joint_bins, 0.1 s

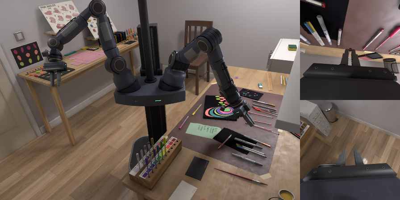R joints 46 -13 -12 113 27 47 -80, 313 -480 347, 60 2 -80, 3 -100 0, 24. L joints 13 49 -49 117 -12 -31 -141, 350 570 71, 35 55 -76, -87 49 -4, 8. Torso joints 539. Base. Camera 1304 171 820, -85 -12 -51, -8 99 -10

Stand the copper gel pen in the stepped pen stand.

128 128 128 128 128 128 128 56 126 110 135 128 121 153 135 0 128 128 128 128
